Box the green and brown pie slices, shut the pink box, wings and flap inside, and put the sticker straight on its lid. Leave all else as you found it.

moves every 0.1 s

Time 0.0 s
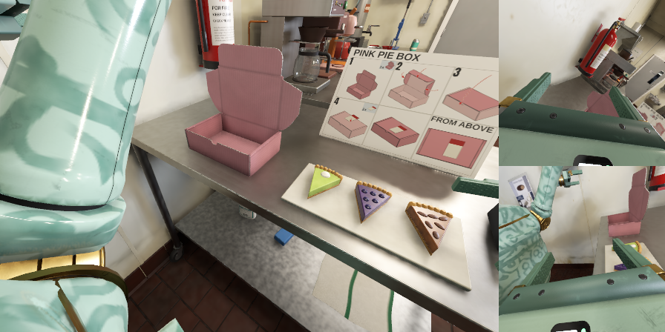C538 R567548287408507538538498592110e601586209 L415498363514508599595469489110e479484312 E543537

hold
R499497499e502496498 L499497499
R499492499e504487494 L498492498e499494498
R499485498e505477492 L498486497e499488497
R499479498501500499500e504470491 L498480497501500500500e500485497
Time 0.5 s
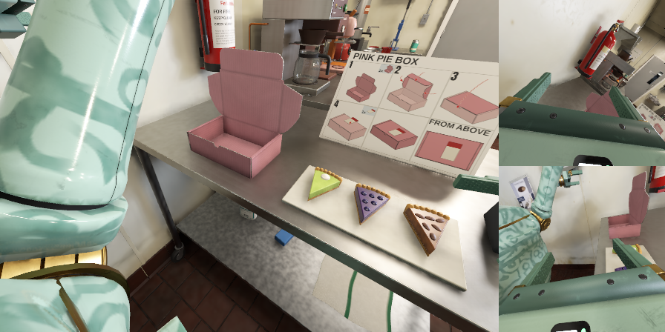C538 R568548288408508538538498592110e604585208 L416498364514508599595469489110e479486313 E543537

R499474499e503466493 L498475498e500484497
R499474499e501467495 L499474499e501484497
R499475499e500469495 L500476500e501485498
R500478500e499471495 L500478500e501485498
R500479500e498472496 L499479500e500485499
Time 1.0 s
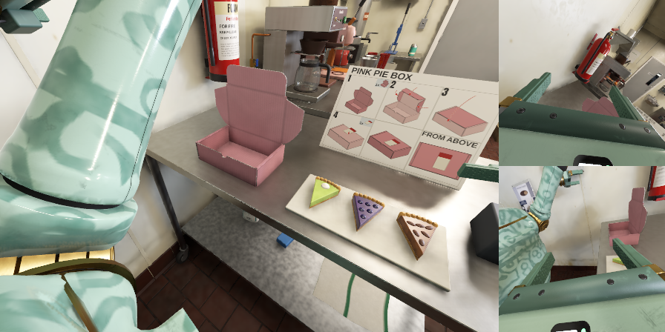C538 R572546292408508538538498592110e608579210 L420496368514507599595469489110e484489315 E543537

R500479500e498473496 L499479499e500485499
R499480499e497474496 L500481499e501486499
R500480499e497474496 L500479500e501486499
R500480500e497473497 L500479500e501486499
R500479500e498473497 L500479500e501486500
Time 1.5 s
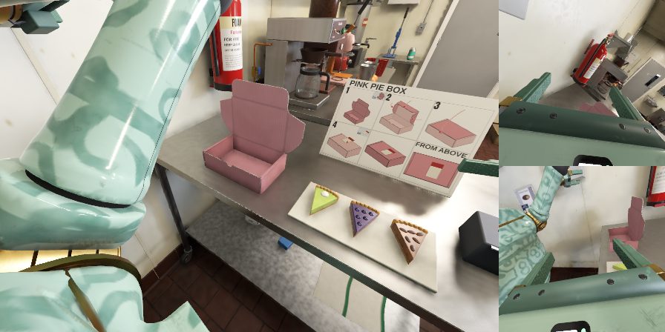C538 R575547296408508538538498592110e610576211 L423497371514507599595469489110e487492318 E543537

R500480500500500501500e498474497 L500480500e501487500
R500481500e498474497 L500480500e501488501
R501481500e498474498 L501481501e501488501
R501484500e497475498 L500484501e501489502
R500490501e497480497 L500489500e501493503
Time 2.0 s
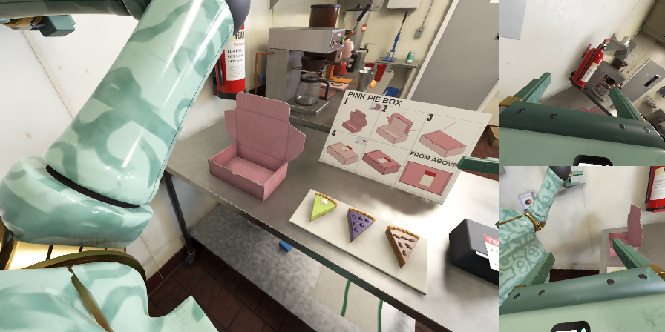C538 R578549299408507538538498593110e612573213 L427498375514507599595469489110e490497322 E543537

L500495500499500500500
hold
hold
hold
L499499499
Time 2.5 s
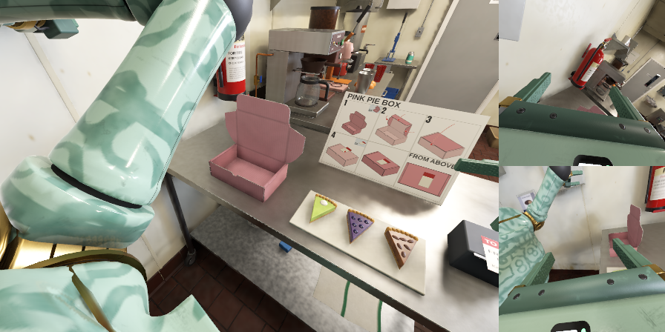C538 R578550299408507538538498592110e612572213 L427499375514508599595469489110e491498323 E543537

E498500
E483501
E454503
E420504
E391506
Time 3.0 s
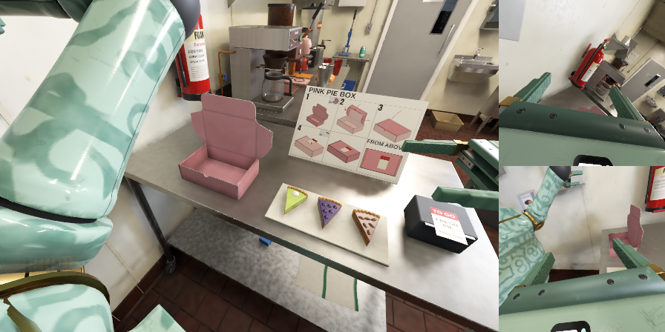C538 R561549314402507518517498598110e612572237 L397499356493508599595469510110e471497319 E531538

E375507
E375507
E391506
E422504
hold
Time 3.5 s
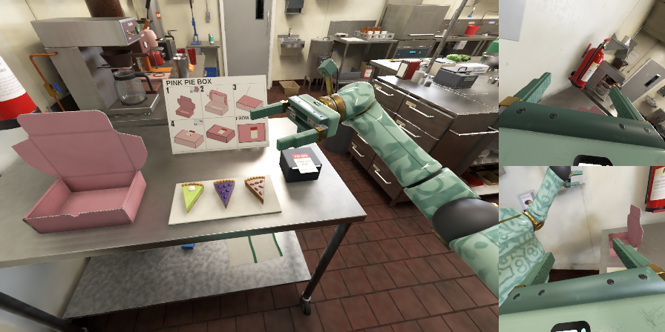C540 R504549334408507461461498592110e589571297 L344498279439508579574469560110e426497287 E498540

hold
hold
hold
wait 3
R501499500
R501497501500501501500
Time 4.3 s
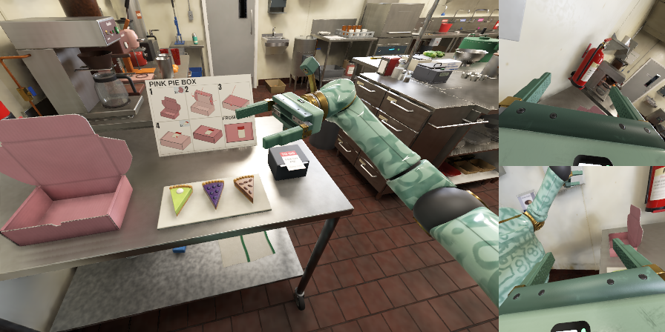C540 R500548334410507458457498590110e586571300 L342498273436508577572469563110e423497285 E495540

R501494502501502504500e504500499
R502491504502504507500e506501497
R505487506502506509500e508502496
R507482508503508512500e510503494
R509479511503510514500e512504493
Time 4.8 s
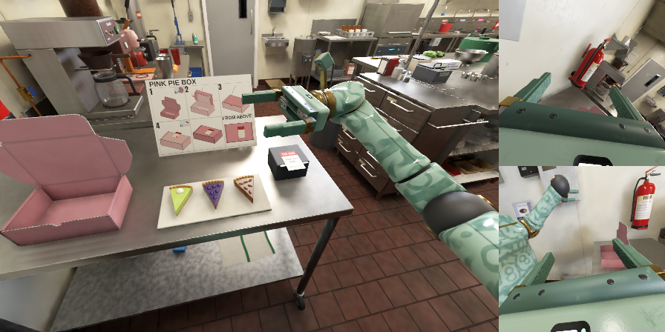C540 R502542338406494468469488594110e590572298 L342498273436508577572469563110e423497285 E495540

R512475514503513516500e514505492
R516472516502515518500e516505490
R521470519501517519500e518504488
R526469523499520519500e519504487
R531470526497522518500e520505486
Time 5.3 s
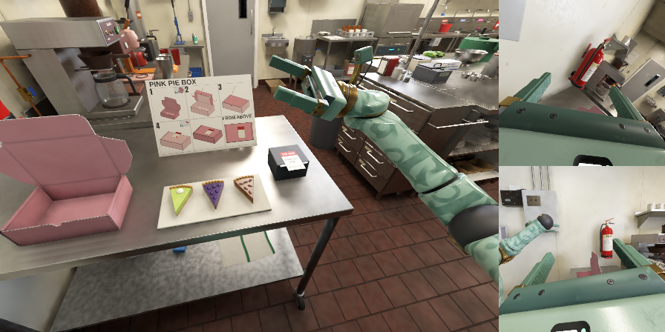C540 R513526348407463498505481598110e598574293 L342498273436508577572469563110e423497285 E495540

R536473529495524517500e521504485
R540478532493526515500e521503483
R544485533490527513500e521501482
R546494533486527510500e522500481
R546504532483526507500e521500480
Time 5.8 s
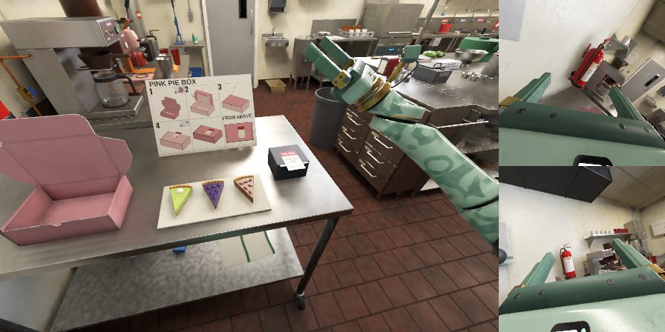C540 R536518366428448547553505585110e610574284 L342498273436508577572469563110e423496285 E495540

R545514529481525503500e520498480
R542525524478523499500e520496480
R538535517476521495500e520495480
R533544510475518491500e518494480
R528549502474515488500e517492481
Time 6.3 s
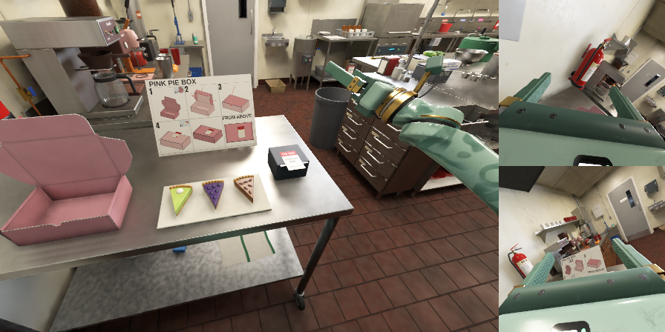C540 R557536375452482586582527551110e621572273 L342498273436508577572469563110e423497284 E495540

R525554496473512486500e515491482
R524557491474510485500e513492484
R524556485475508484500e511492485
R522554480475506483500e510493487
R520548476477504484500e509492489
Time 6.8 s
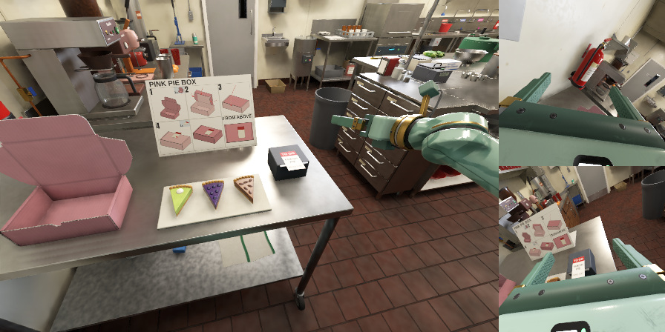C540 R570566367469536588595519525110e628568264 L342498273436508577572469563110e423496285 E495540

R518543474479502485500e507494490
R516536474481500486500e506493491
R514529475484499487500e505493493
R512523477486499489500e504494495
R509518481489499491500e503496496
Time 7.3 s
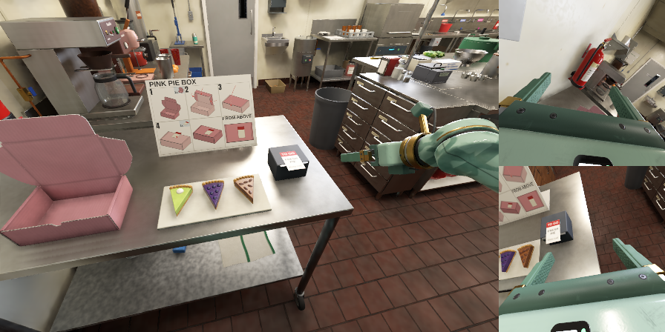C540 R577583354481566572597504522110e631564259 L342498273436508577572469563110e423497285 E495540

R507513486492498493500e502497497
R505508491494499496500e501499499
R502503495
hold
R500499500
hold
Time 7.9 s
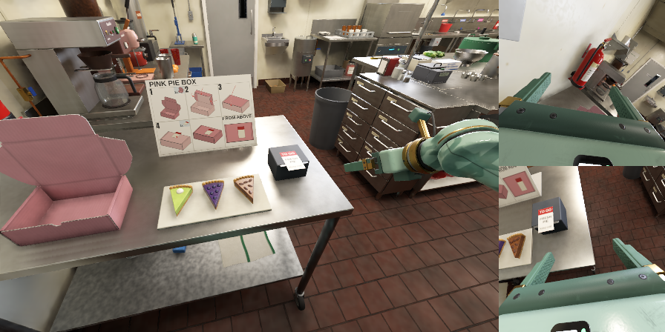C540 R579586350484572568597500523110e632563258 L342498273436508577572469563110e423497285 E495540

hold
hold
L499502498499499500500
L497505496496497500500
L495507494493495500500
L493510492490494499500
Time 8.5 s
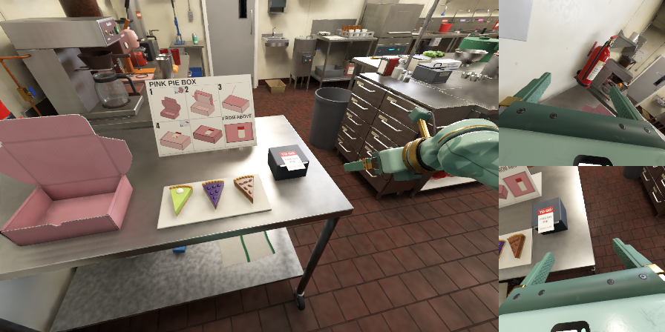C540 R579586351484572568597500523110e632563258 L340501271432514572568474568110e423499286 E495540

L492512488488492499500
L491514484485489499500
L490514480483487500500
L490513476480485500500
L491511472477483501500e491528510
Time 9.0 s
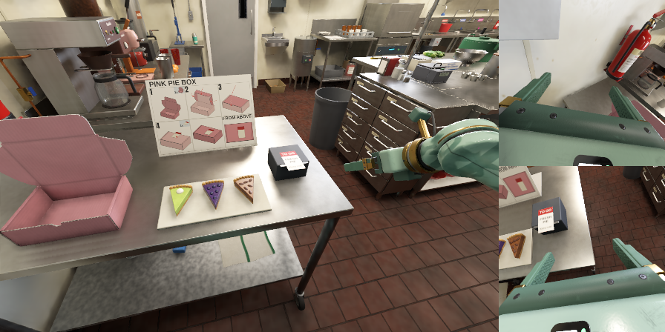C540 R579586351484572568597500523110e632563258 L335508261418533547550499587110e418509291 E495540

L493506467475481502500e491531510
L496499463473479504500e490536510
L500491462471477506500e488539507
L505482463470476508500e487542505
L511471465468474511500e485547502
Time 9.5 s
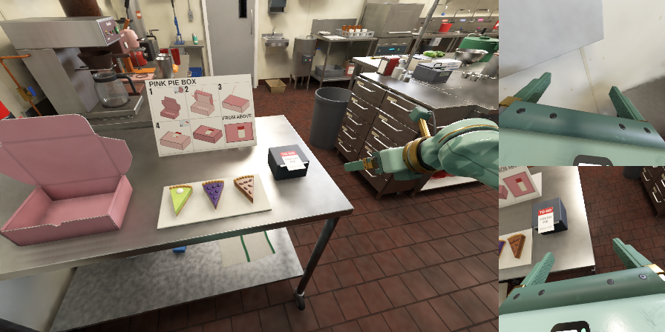C540 R579586351484572568597500523110e632563258 L335503242406533491510550586110e412528295 E495540

L519460472466473514500e487550500
L528449484464473517500e486552496
L537441499462474521500e485554491
L547437518460476525500e485555486
L558438540458478529500e486555481
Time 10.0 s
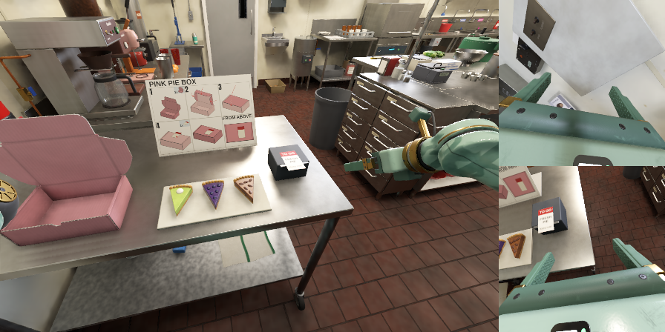C540 R579586350484572568597500523110e632563258 L354474242421472445452583527110e405555292 E495540

L569445563457480532500e485555475
L577459587455484535500e485553469
L585481607453488537500e485551463
L592510622451492539500e484547458
L597545631449496540500e484543453
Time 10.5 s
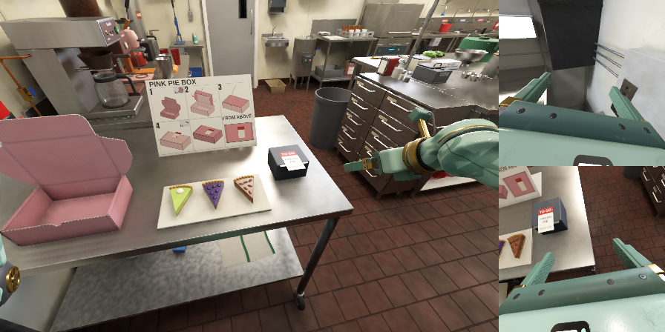C540 R579586351484572568597500523110e632563258 L400467296478403492411524460110e399582276 E495540

L602574625449499541500e486534455
L603578598456499541500e491520469
L600564567467500540500e498506491
L595550545476503538500
L592548533480506537500
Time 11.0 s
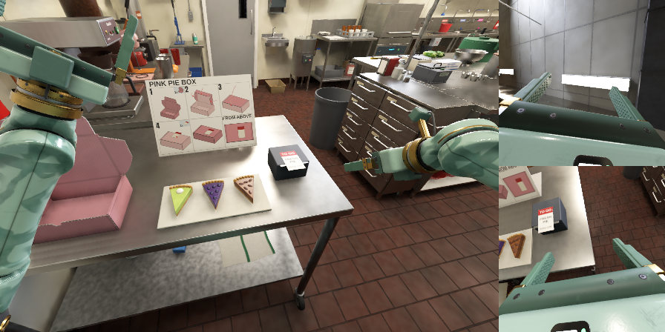C540 R579586351484572568597500523110e632563258 L453502336545426550427437474110e397591266 E495540

L587552525482506536500
L580556517484505537500e512492519
L573560509486505538500e512490519
L563564503488504538500e511488519
L552565500490503538500e510488519
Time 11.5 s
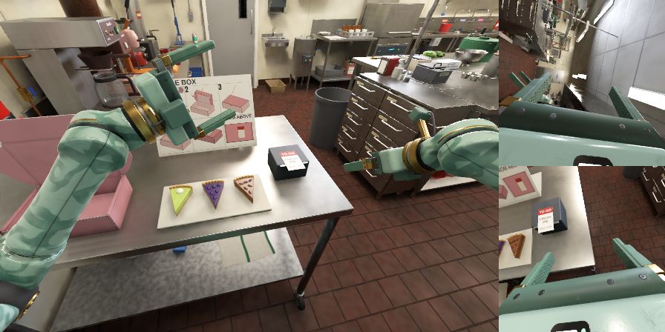C540 R579586350484572568597500523110e632563258 L493535342582486556483402500110e404588275 E495540

L541565497492502538500e511487518
L531562495494502537500e511486517
L520558494495501537500e511486516
L511553494497500536500e511486516
L502548496499500534500e511486514
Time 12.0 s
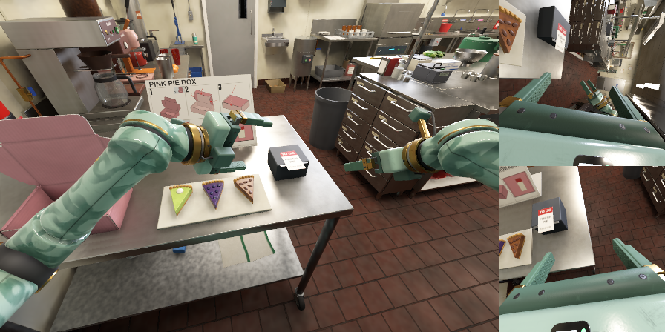C540 R579586350484572568597500523110e632563258 L506567339573545552548413507110e410582283 E495540

L496542497501499533500e510487513
L491535498503499532500e510488512
L487529499503499530500e510489511
L485522501504499528500e509489510
L484516502505498525500e509489509
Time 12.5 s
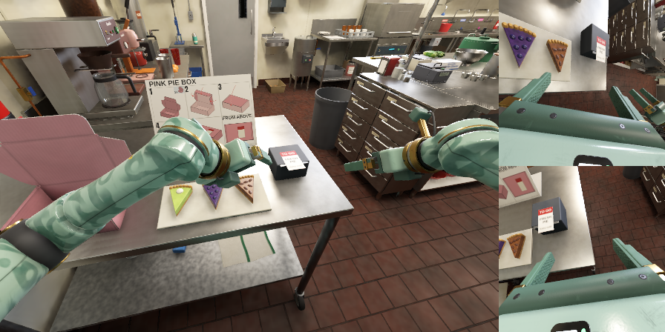C540 R579586350484572568597500523110e632563258 L499584338539573557587451503110e415576289 E495540

L483511503505498523500e508490507
L484507503506499522500e507491506
L486504503506499519500e507492506
L487502503505499517500e506493505
L489499504505499515500e506494505
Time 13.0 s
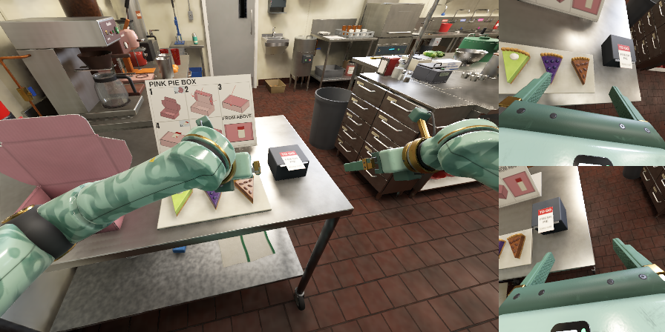C540 R579586351484572568597500523110e632563258 L491587340510575565599486500110e419572292 E495540

L491498503504499512500e505495504
L493498502503499509500
L494497501503500507500
L496498501502500505500
hold
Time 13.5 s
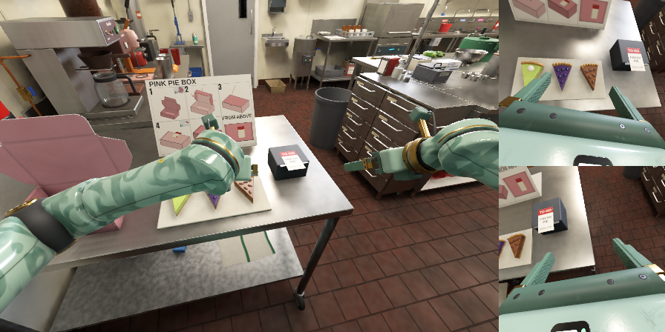C540 R579586350484572568597500523110e632563258 L488586341500572569600500500110e421569294 E495540

hold
hold
B501505501
B502515503
B502528505
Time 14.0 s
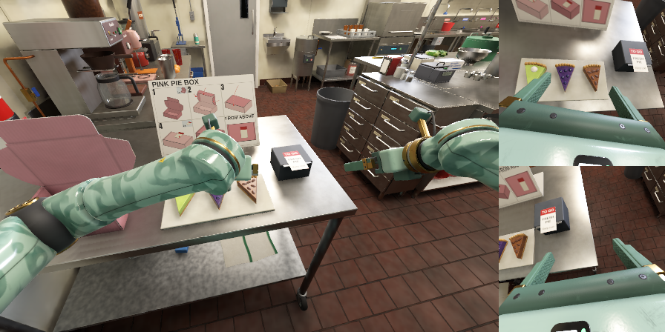C540 R579586351483572568597501523110e632563257 L488586341499572569600500501110e421569294 E495540

B503540507
B505549509
B506556510
B506560510
B506562511
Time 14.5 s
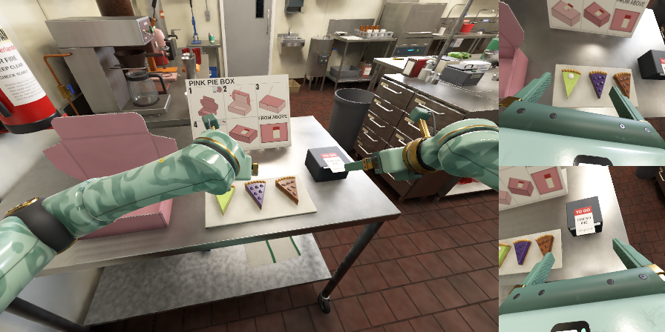C540 R579586350484572568597500523110e635563257 L488586341500572569600500501110e424569294 E495540

B505561511
B505557510
B505550509
B504541508
B503530506
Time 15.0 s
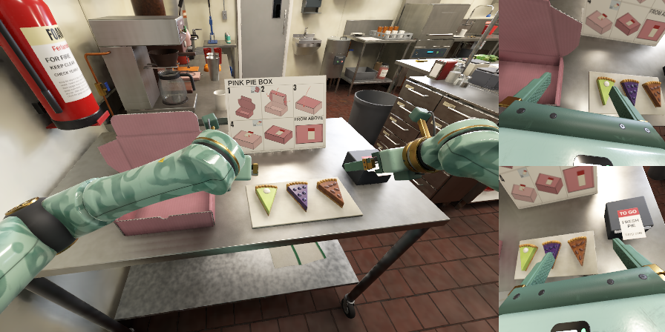C540 R579586350484572568597500523110e634563257 L488586341500572569600500500110e423569294 E495540

B501517503
hold
hold
hold
hold
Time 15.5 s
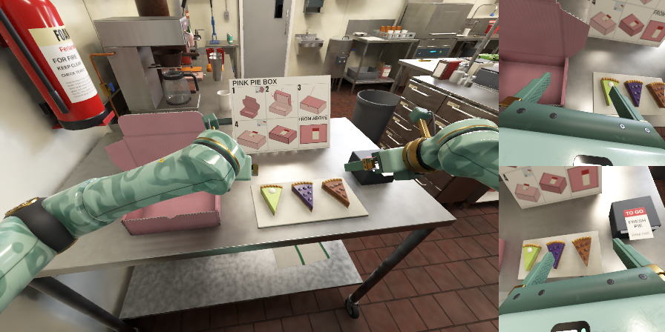C540 R579586350484572568597500523110e631563258 L488586341500572569600500501110e420569294 E495540

hold
hold
hold
R499507501499500500460 L513503502499500500460
R497514502498500499460 L526507504498500500460
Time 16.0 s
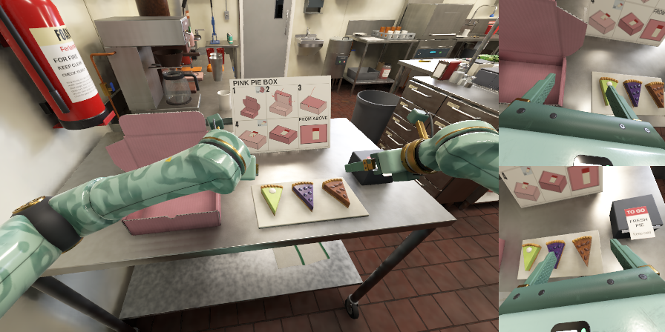C540 R579587351484572567597500523102e632564258 L490587342500573569600500501096e423569295 E495540

R498522503497500499466 L539512506497500500473
R498525503497500499500 L546517507497500500500
R496528503496500499500 L547523506497500500500
R496527503496500499500 L543529505496500499500
R496524502497500499500 L534532504496500499500
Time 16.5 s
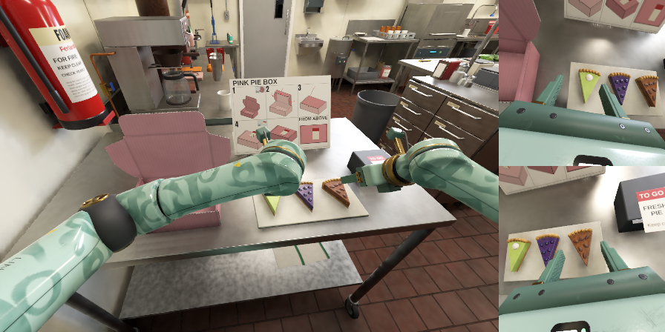C540 R577602353485577562597500523068e628570261 L515599346499578563600500502069e444570296 E495540

R497520502497500499500 L525531503
R498513501 L515521501499501500500
R499506500 L507510500
L502504500
hold
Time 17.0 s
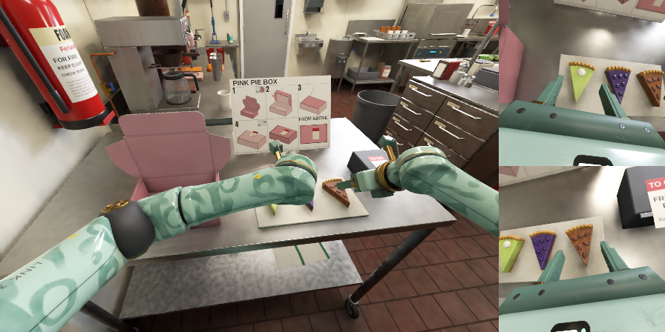C540 R576607353486579560597500523068e626573262 L520607346499579562600501501069e451572295 E495540

hold
L500499499
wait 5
R499499500
L499499499
hold
hold
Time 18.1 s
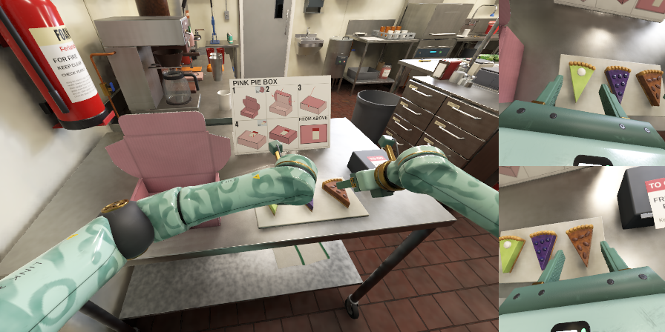C540 R576607353486579560597500523068e626574262 L520607346499579562600500501069e451572294 E495540

hold
R499504502500500500496 L500505502499500500496
R498510504499500500500 L500512505
R498516507 L500518507499500500500
R498519509499500500500 L500521508499499500500
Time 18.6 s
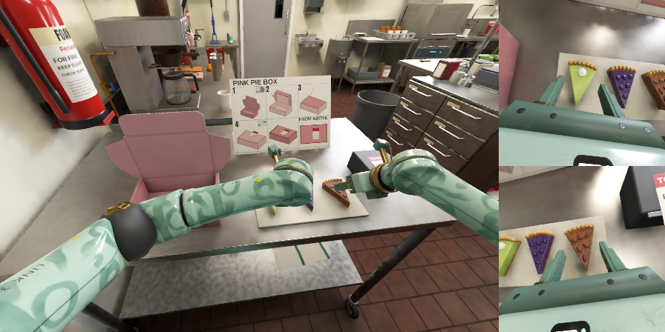C540 R575613356486579559597500523064e624576263 L520613348499580561600501502065e452573294 E495540

R497521509 L500523509
R497520509499500500500 L500522509499500499500
R497518508 L499520507499500499500
R498515507499500499500 L499517506499500500500
R499510505 L500511504
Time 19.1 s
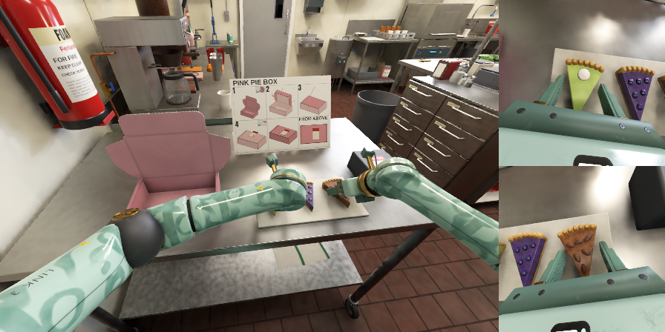C540 R574622360486581557597500524064e619581266 L520624353498581559600500502065e454575292 E495540

R499505502 L500506502
R500502500
hold
hold
hold
R500499500500500500497 L500500500500500500497
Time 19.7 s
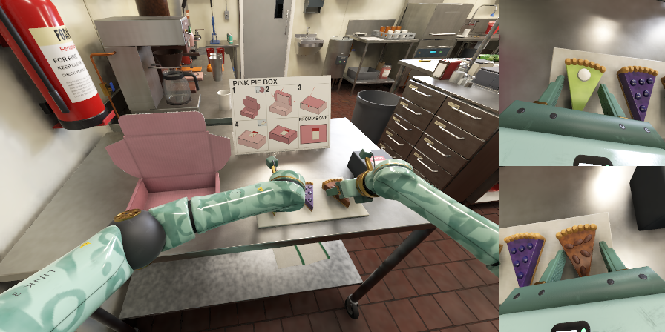C540 R574623361486581557597500524064e618582267 L520625353499581559600500502065e454576292 E495540

hold
R499499499500500500497 L500499499500500500497
L500499499
R500500500500500500497 L500500500500500500497
R500500500e498503499 L500500500
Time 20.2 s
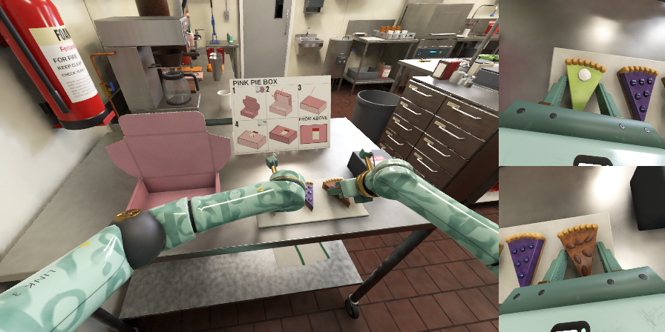C540 R574623361486581557597500524055e618582267 L520625353498581559600500502056e454576292 E495540

R500500500500500500497 L500499499500500500497
hold
hold
R500499499500500500497 L500499500500500500497
hold
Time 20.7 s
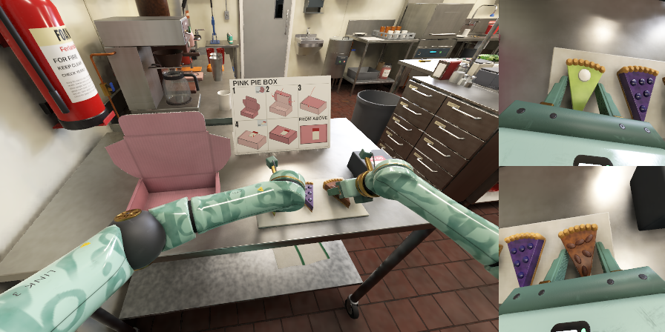C540 R574624361486581557597500524052e618583266 L520625353498581559600500502053e454576292 E495540

hold
R500500500500500500497 L500500499500500500497
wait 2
R500500500500500500497 L500500500500500500497
hold
R500496500 L500497500
R500490499 L500492500
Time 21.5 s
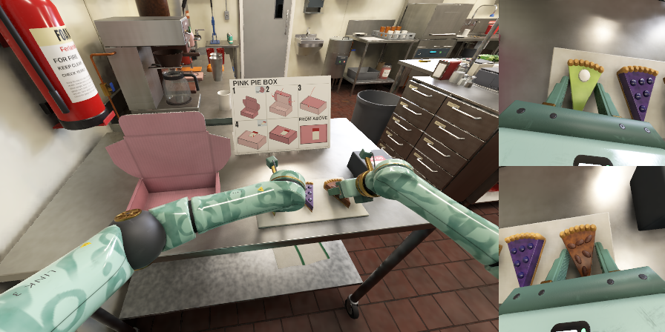C540 R574623361486581557597500524049e618583267 L520625353498581559600500502049e455576292 E495540

R499478499500500500497 L499480499500500500497
R498464499 L498466498
R489457498 L492459498
R476462497 L481461498500499500500
R462474496500501500500 L467471498500498500500
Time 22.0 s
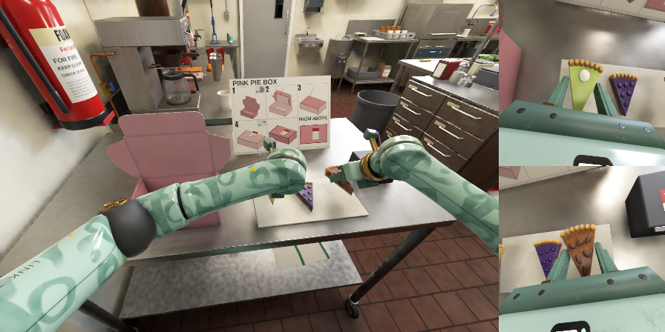C540 R569606360486581557597500524047e618577271 L516609353498581559600500503048e449571295 E495540

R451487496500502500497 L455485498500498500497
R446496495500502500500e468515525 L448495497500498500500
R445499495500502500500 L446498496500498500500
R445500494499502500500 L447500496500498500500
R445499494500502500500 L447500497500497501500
